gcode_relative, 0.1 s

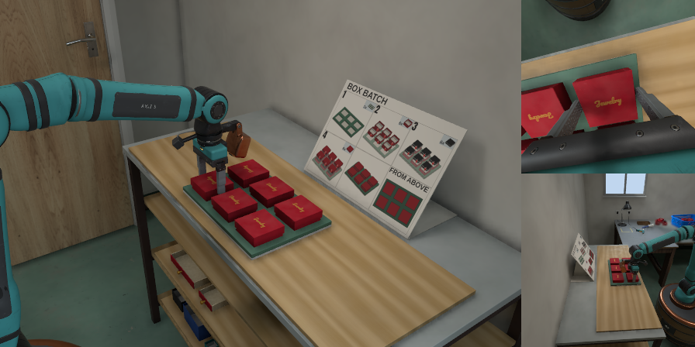R 632 240 60, 0 0 -100, -24 97 0, 95. Camera 348 -932 780, 30 81 -50, 94 -34 0

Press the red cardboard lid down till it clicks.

G91 G1 X-0.3 Y-0.3 Z2.5
